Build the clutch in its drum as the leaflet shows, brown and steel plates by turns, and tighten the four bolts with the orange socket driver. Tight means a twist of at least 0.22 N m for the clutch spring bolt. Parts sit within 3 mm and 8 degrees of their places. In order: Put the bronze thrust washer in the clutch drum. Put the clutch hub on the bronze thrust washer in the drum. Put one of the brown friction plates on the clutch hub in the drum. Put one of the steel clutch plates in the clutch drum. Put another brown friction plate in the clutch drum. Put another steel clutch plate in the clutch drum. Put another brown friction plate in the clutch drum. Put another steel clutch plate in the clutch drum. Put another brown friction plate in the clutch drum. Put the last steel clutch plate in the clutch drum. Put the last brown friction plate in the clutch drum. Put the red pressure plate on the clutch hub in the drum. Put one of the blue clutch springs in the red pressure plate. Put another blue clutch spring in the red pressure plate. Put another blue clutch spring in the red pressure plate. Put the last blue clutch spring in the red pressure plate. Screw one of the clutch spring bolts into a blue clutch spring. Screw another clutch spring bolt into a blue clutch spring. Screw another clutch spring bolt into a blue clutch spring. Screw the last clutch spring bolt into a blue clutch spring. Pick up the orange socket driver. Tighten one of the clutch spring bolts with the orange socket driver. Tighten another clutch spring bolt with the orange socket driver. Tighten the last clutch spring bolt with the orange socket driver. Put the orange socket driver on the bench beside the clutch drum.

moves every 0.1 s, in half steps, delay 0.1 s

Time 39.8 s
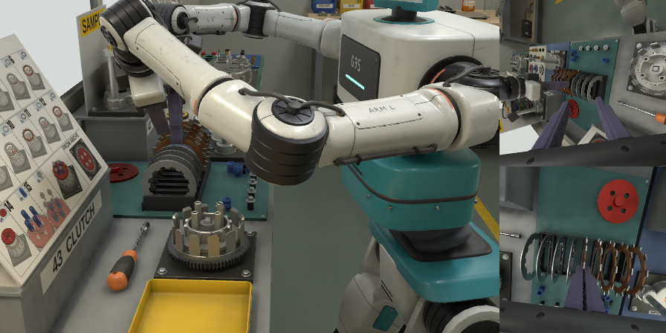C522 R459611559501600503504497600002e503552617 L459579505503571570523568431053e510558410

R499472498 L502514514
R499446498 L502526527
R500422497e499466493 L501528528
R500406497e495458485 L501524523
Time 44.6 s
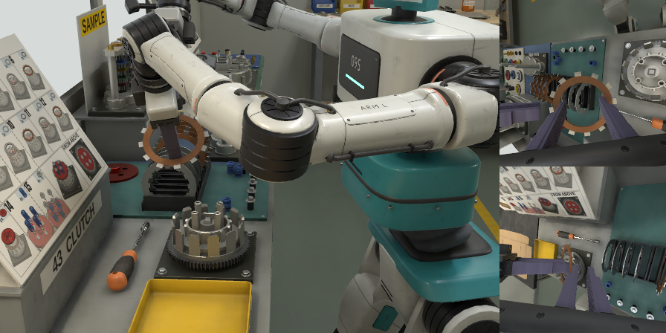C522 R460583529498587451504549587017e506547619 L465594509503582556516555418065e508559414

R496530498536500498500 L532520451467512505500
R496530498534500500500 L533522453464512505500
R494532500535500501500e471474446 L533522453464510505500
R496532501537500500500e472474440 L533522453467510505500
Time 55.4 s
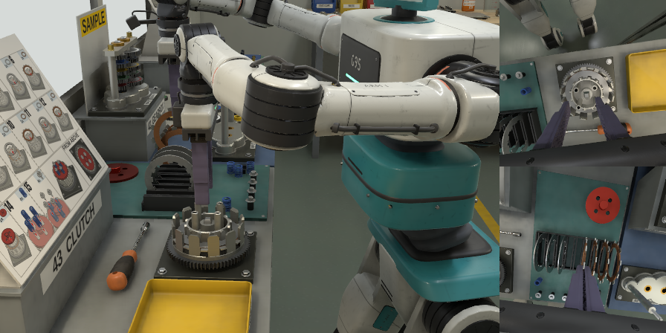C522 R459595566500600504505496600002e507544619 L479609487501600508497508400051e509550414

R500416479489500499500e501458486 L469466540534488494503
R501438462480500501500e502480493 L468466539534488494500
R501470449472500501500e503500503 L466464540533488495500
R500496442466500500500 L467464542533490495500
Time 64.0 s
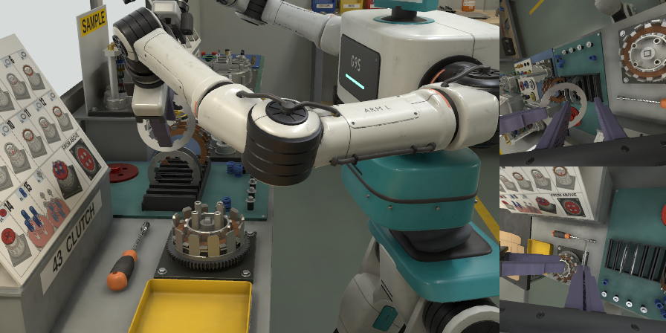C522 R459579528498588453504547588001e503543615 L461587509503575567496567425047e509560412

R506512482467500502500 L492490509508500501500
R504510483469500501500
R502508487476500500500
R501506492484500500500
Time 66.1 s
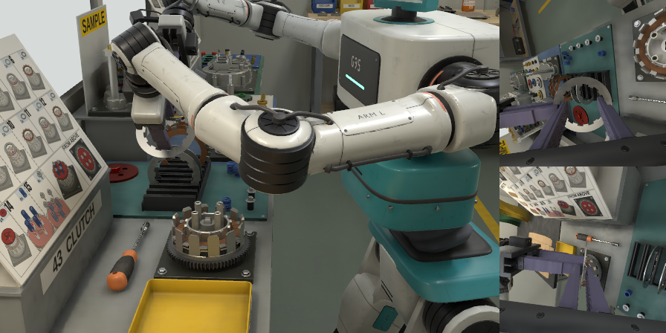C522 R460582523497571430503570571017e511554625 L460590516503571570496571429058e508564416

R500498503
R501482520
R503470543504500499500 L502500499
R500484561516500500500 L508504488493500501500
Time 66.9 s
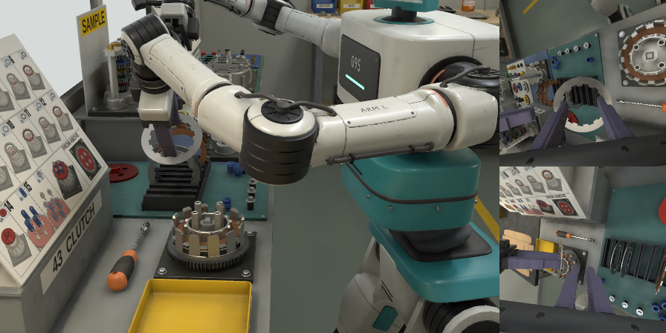C522 R461582541498584447504553584017e513551626 L464593510503581559496559419058e508560414

R498528568538500498500 L533522450464500502500
R498528568538500498500 L532522451464500502500
R497526569537500500500 L532520454466500500500
R498526568536500498500 L533520453466500500500
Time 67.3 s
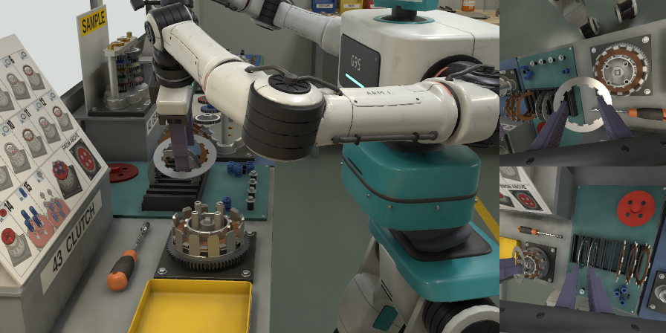C522 R460588557499596473504528596017e512548625 L471598499501593536496536407058e510552412

R498526568536500498500 L533522453465500499500
R498532565534500500500 L530524452465500499500
R500542555531500499500 L530526455467500499500
R499544533518500500500e500502500 L524540466474502501500
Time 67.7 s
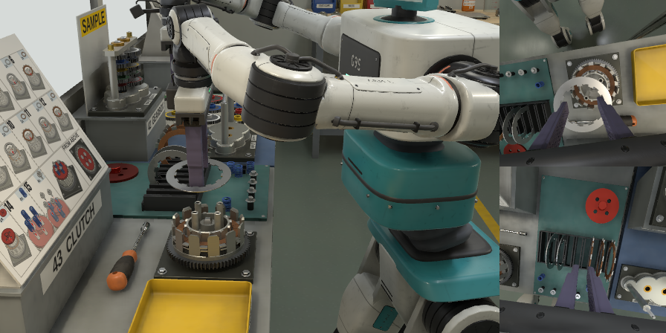C522 R460594571500600498505502600017e511547624 L478603489500599510496510401058e510547414

R498540510 L514554477484502500500
R500524500 L508552488492500499500
L503544497
L501536502
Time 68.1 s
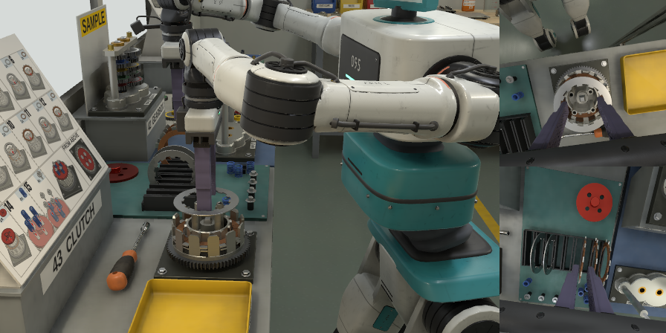C522 R460601574500600503504497600017e511549624 L481614484500600499495499400058e509549415

L500532500
L500518500
hold
hold
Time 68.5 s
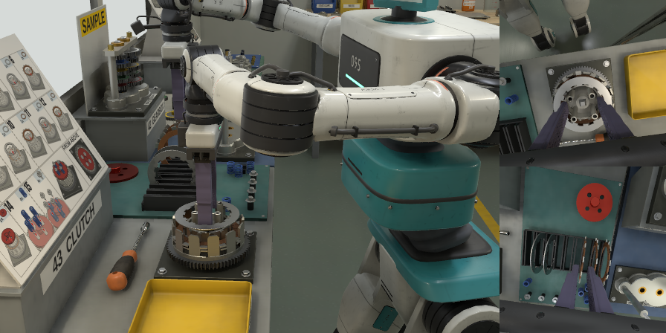C522 R460601574500600503505497600017e511549624 L481620484500600500495499400058e509552415

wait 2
R500522500 L500506500
R500542500 L500512500
R500546500 L500516500
R500538500 L498514501
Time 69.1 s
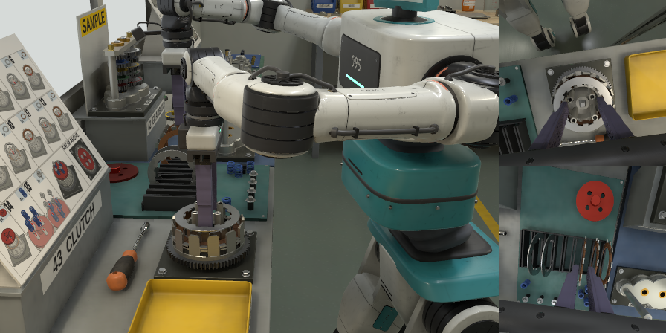C522 R460606574500600503505497600017e512550625 L481621484500600500495500400058e508553415

R500524500
L500502500
hold
R500498500502500499483 L502500499500500500493
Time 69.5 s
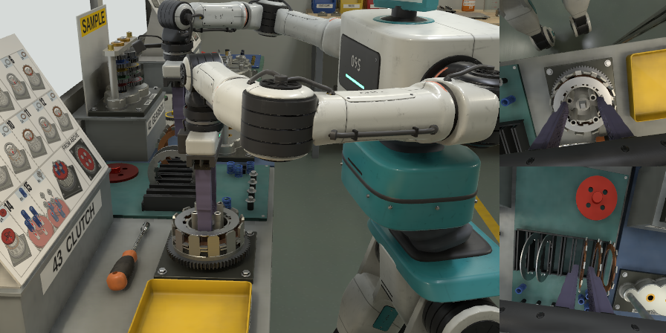C522 R460611574500600503505497600017e512552625 L481623485500600500495500400058e508554415

hold
R500500500500500500500
hold
hold
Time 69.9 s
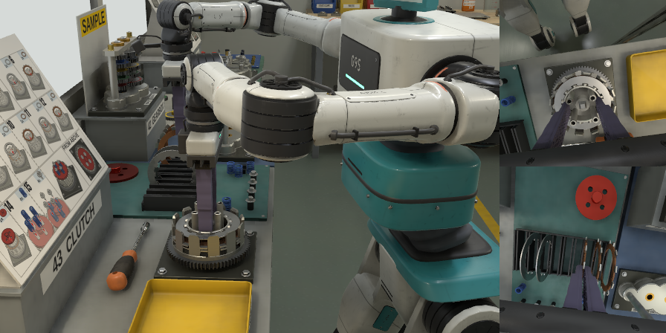C522 R460611574501600504505496600002e512552625 L481623484500600500495500400051e508554415

hold
R499496498 L498496501
R499474498 L500472500
R499444498 L500446503503500500503
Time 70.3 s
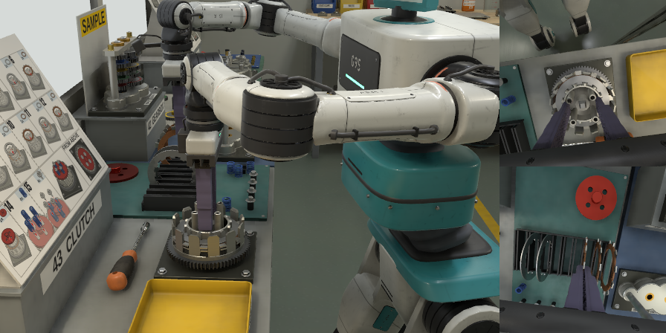C522 R460610574501600504505496600002e512552625 L481622484500600499495499400051e508553415

R500420497 L491432511511496498500e506468495
R502404496 L483430523520494496500
R500398497e489458481 L474442534527492495500
R499400493499500498500e496442480 L469458538532490494503
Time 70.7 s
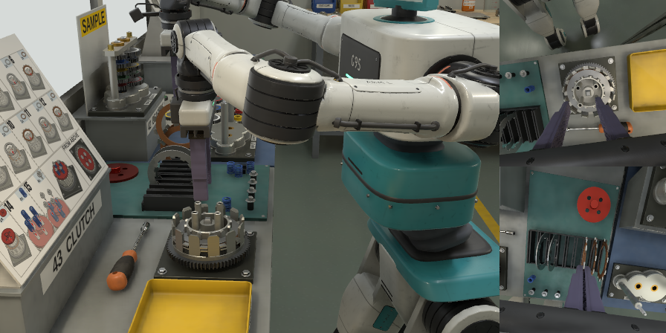C522 R460592573500600503505497600002e510547623 L478607488502599510498510401054e509548414

R500416473490500501500e502444485 L468466539533488495500
R500438455480500501500e505464490 L469466540534488497500
R501470441472500501500e504490499 L467464542536490495500
R502496432466500500500 L467464542534490494500
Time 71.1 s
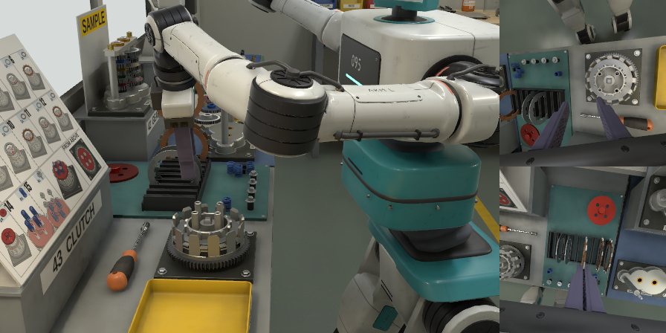C522 R460575566500600493504507600002e510536619 L472599497504593535508535407054e510551412

R501508428463500500500 L466462540534488494500
R501510428462500502500 L468462539533488495500
R502510426463500503500 L468464536531490497500
R502512426464500502500 L471468533529492496500
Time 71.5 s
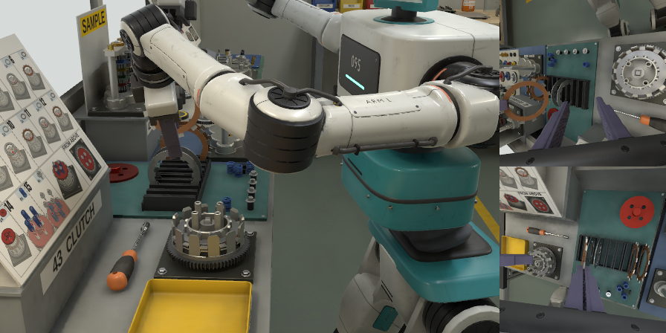C522 R460577550499594466504534594002e511540621 L464591506504581558517557419054e510556412

R502512426463500500500 L478474527523492496500
R502512426463500500500 L485482519516494497500
R502512429464500502500 L492490509510496499500
R500512436467500502500
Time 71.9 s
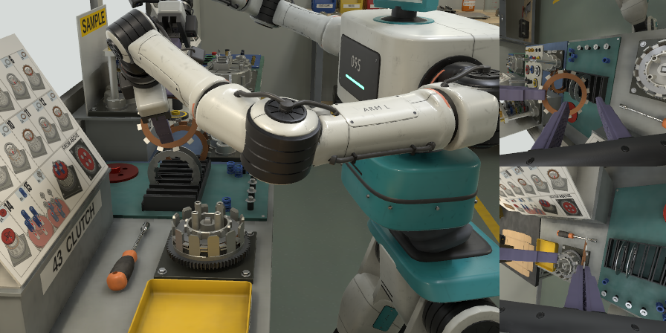C522 R460580534498582443504558582002e511546624 L460586511503571570523568430054e509559413

R501510452474500501500 L499500498500500500500
R502508466483500502500 L500500500
R500504482
hold
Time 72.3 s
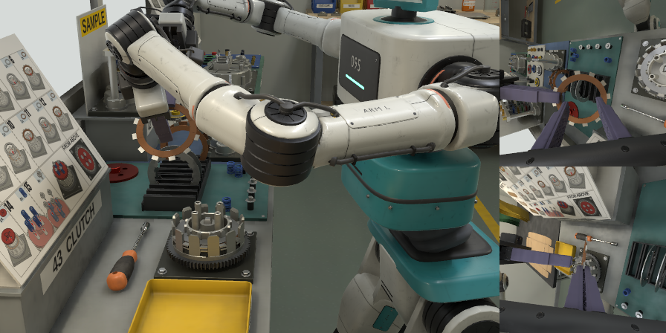C522 R461582524497571430503570571002e512551625 L460585511503571570523568430054e509560413

hold
hold
L499512511
L501522523
L501524526
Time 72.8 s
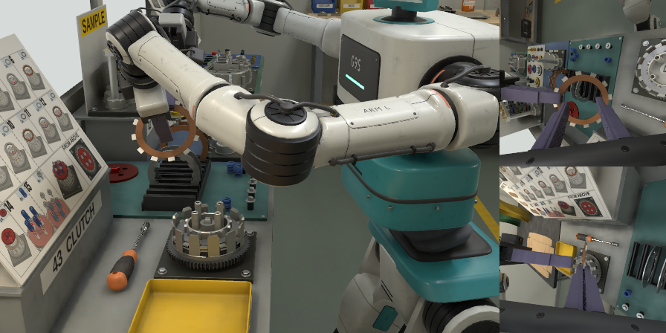C522 R460582524497571430503570571002e512552625 L460586512503571570523568431054e509560413

L500520524501502502514
L499512514
hold
hold
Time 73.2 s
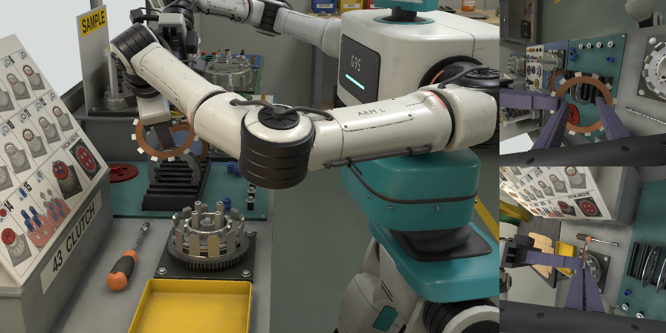C522 R460582524497571430503570571002e512552625 L460591517503571571522569431054e508562416

L502500499
hold
R502500499499500498515 L500500500
hold
R500500500
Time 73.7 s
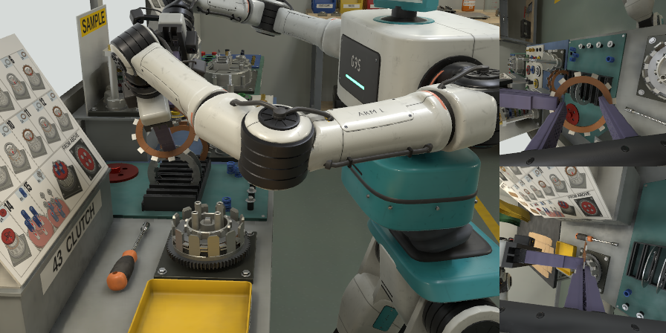C522 R460582524497571430503570571002e512552625 L460591516503571571522568431065e508562416

hold
R500498503
R501484520503500500500
R500474537506500500500 L502500499498500501500
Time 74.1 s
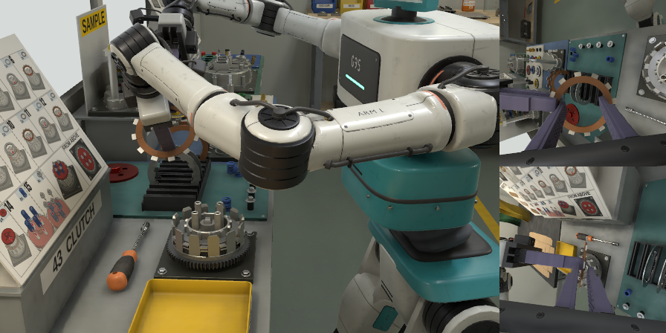C522 R461582524497571429503571571017e512552625 L460591516503571571522569431065e508562416

R500488540518500500500 L508506488491502502500
R498512534530500498500 L517512474483504502500
R495526525536500498500e477474477 L525516462474508504500
R496532522537500500500e476470473 L529518457470510505500
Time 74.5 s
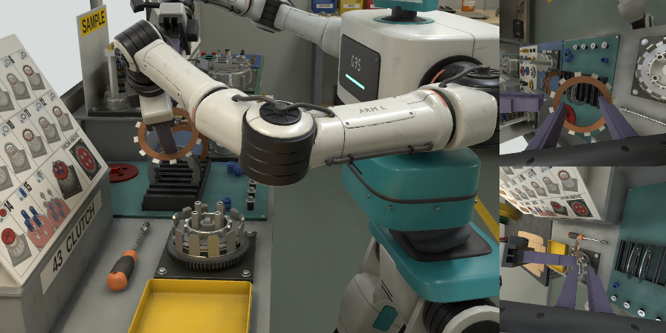C522 R461579532498579439504561579017e512549624 L462592514503575566520564426065e508561415

R497532521537500500500 L532520454467510505500
R497532521536500498500 L533522453466510506500
R496532522536500498500 L532522451466510506500
R496532522536500498500 L533522453466512503500
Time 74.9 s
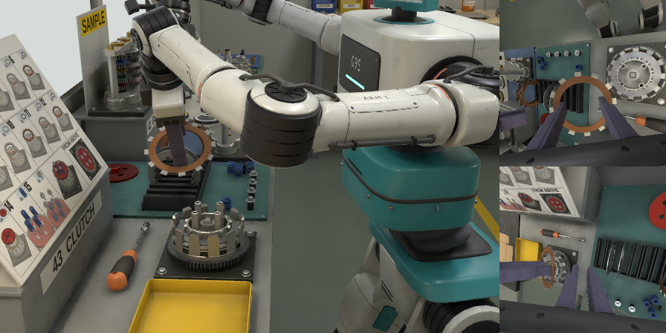C522 R460587536499593463504537593017e506543618 L468596504503589545511545411065e509554414

R497532521537500500500 L533520453466512503500
R497532521537500500500 L532520454467510505500e503468503
R497538521534500500500 L530522452466510506500
R497544518528500499500 L530526452467510505500
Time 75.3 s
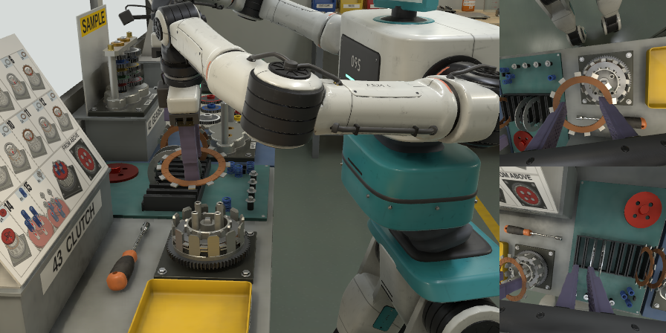C522 R459594541500599490504510599017e500540610 L475601493502598521502521402065e509548414

R496546511517500498500 L524540463474508504500
R498540504506500500500 L516552476483506502500
R500524500 L511552488490504501500
L503546497
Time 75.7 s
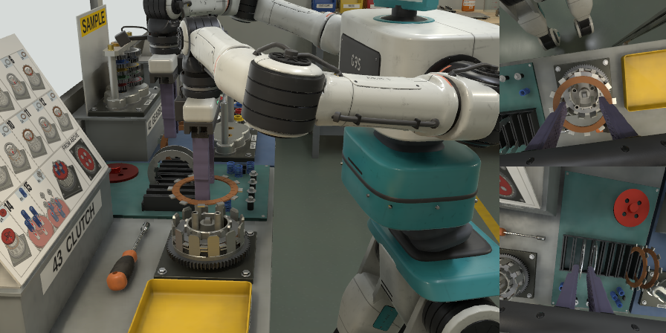C522 R458603544501600504504496600017e497541606 L481610485500600501496501400065e509547414

L500540500
L501534502
L500518500
L500506500
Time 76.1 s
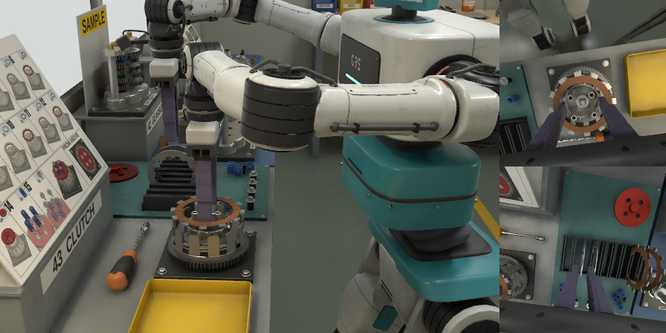C522 R458604544500600503504496600017e497541606 L481619484499600500495500400065e509551414

hold
hold
R500522500 L500506500
R500542500 L500512500
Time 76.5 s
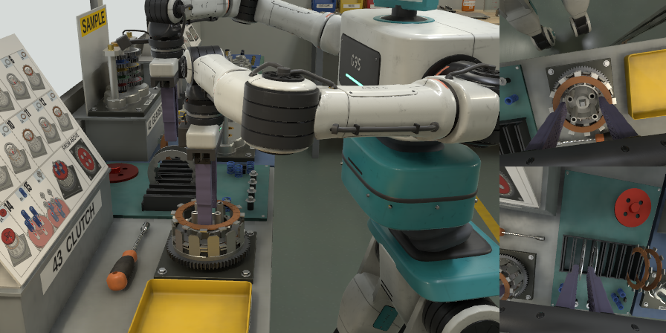C522 R458604544500600503504497600017e497541606 L481620484499600500495500400065e509551414

R500548500 L498514501
R500540500e498510501 L498512501
R501522502 L500506500
R500506500
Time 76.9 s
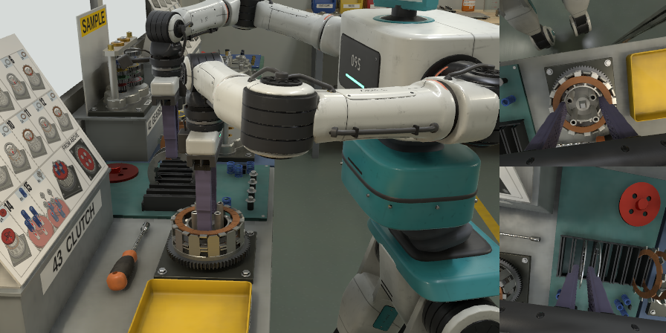C522 R458614544500600504504496600017e496545606 L481623484499600500495500400065e508553415

hold
R500500500500500500483 L500500500500500500490
L500500500500500500490
L500500500500500500490
hold
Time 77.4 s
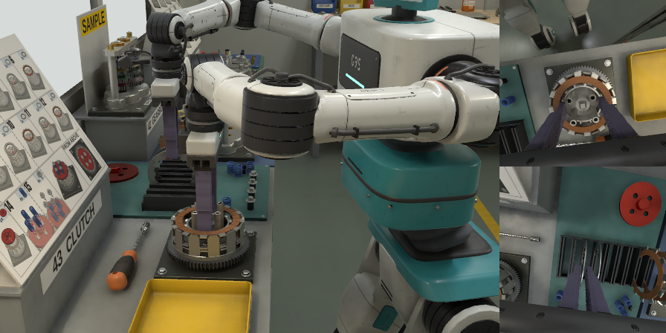C522 R459614544500600503504497600002e496545606 L481623484499600500495500400065e509553414

hold
hold
R500496500 L500496500
R500472500 L500474500
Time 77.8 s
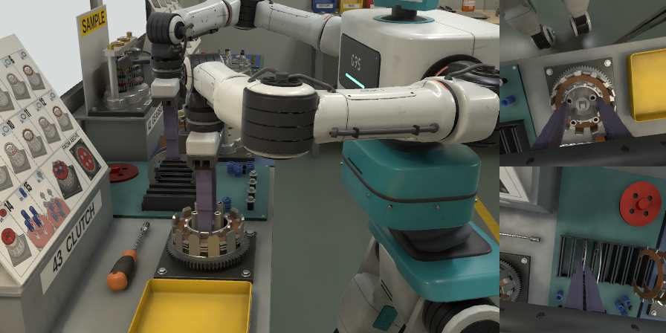C522 R459614544500600503504497600001e496545606 L481623484499600500495500400055e509553414

R499444498 L498448501502500499492
R500418497 L492432509510500499500
R502404496 L484430522520500499500
R500398494 L475442532527500498500
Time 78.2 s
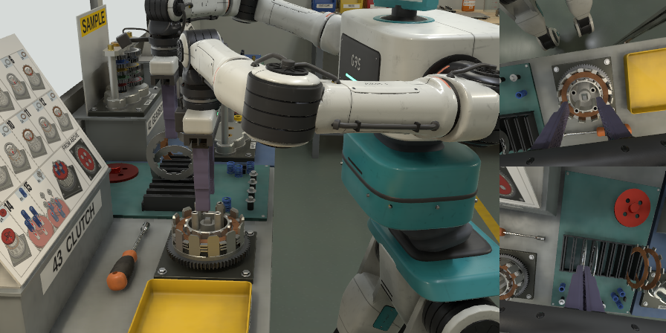C522 R459600544500600503504497600001e497541606 L480611486500600505495505400055e509549414

R500400494e506454482 L468456539533500498500
R501412489490500501500e509464492 L467464542534500500500
R501430480479500500500e512482508 L467466542534500500500
R502462477472500501500 L467464542534500500500
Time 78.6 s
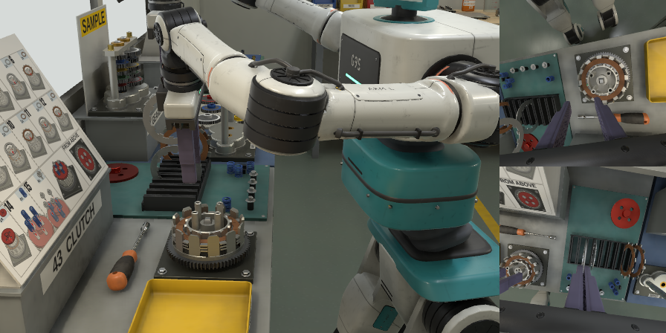C522 R459580541500600498504502600001e498532603 L473601495501596529495529404047e510550412

R500488473466500500500 L466464540536498498500
R503504470464500502500 L466464540536498498500
R503508470464500502500 L468462539534500500500
R503510470463500500500 L469464538533500501500
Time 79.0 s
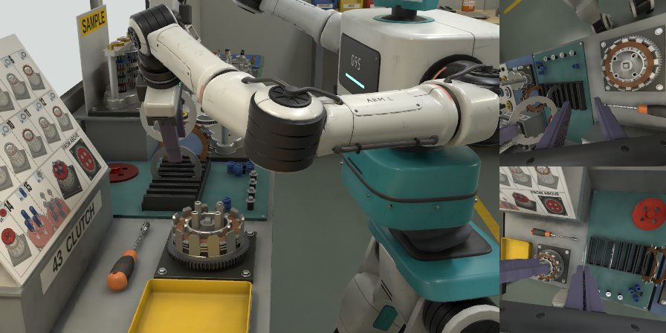C522 R459577535499596473504527596001e502536610 L466593504503585553497553415047e510555411

R505512472463500500500 L471466533530500501500
R505512472464500502500 L478474527524500500500
R503510470464500502500 L486482517516500500500
R503512470466500500500 L492490509508498501500
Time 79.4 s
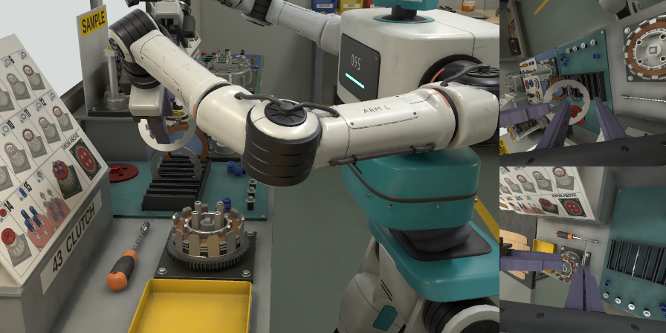C522 R460580529498585448504552585001e506544619 L460586510503572569497569428047e509560413

R502512475469500501500
R503508479476500500500 L500500500500500500500
R502506485484500500500
R500504494493500501500
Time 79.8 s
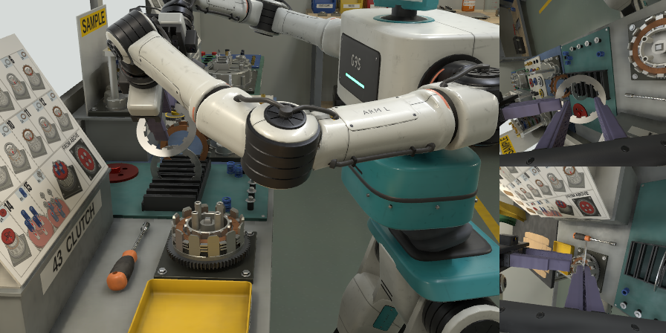C522 R461582523497572431503569572001e511552624 L460585511503571570497570429047e509561413

R500500500497500500500
hold
hold
L502510511
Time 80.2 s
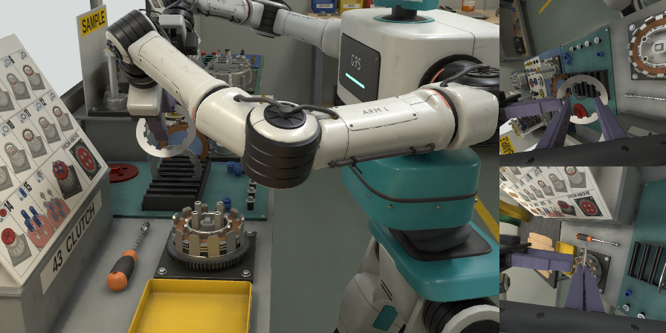C522 R460582523497571429503571571001e511553625 L460585511503571570497570429047e509561413

L501520523
L501524526502500499500
L501520523502500499514
L501512513
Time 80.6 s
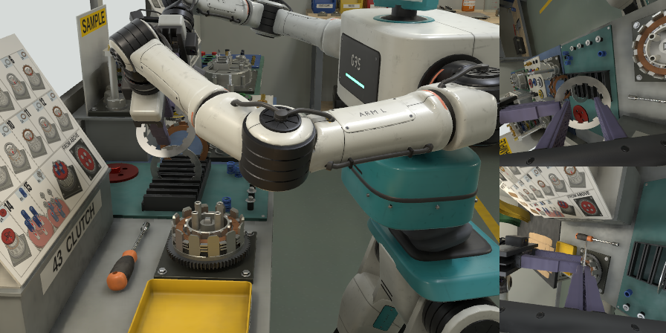C522 R460582523497571430504571571001e511553625 L460589515503571571497571429047e508563415

hold
hold
hold
L501500502
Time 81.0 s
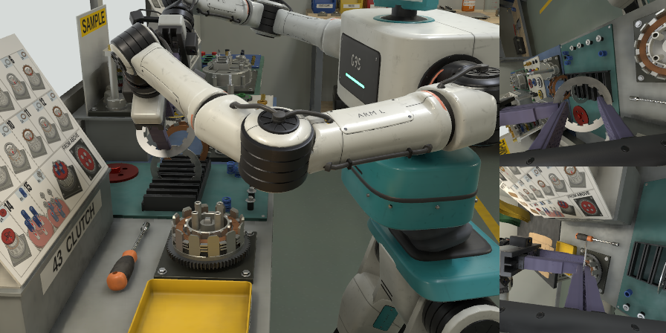C522 R460582523497571430503571571001e511553625 L460590516503571571497571429058e508563416

R502500499498500501516
hold
R499500498500500500500
R499500498
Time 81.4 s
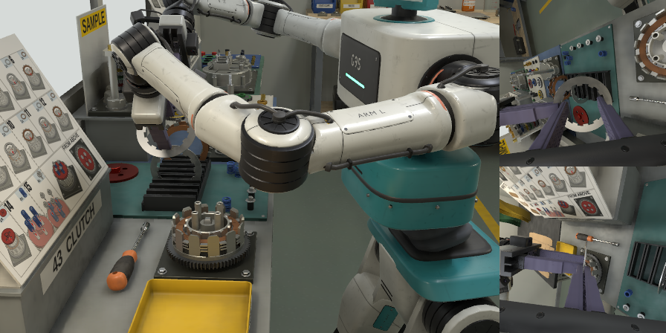C522 R461582523497571429503571571005e512553625 L460590516503571571497571429058e508563416

hold
hold
R501498504
R500482521
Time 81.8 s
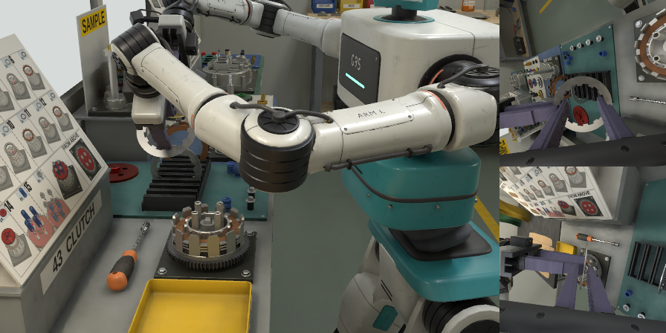C522 R460582523497571429503571571017e511553625 L460590517503571571497571430058e508563416

R500470543504500499500 L500500497498500501500
R501484565517500498500e516480510 L508504488491500502500e503482492
R500506579530500501500 L517510474483500502500
R500520585536500498500 L525514462474500501500
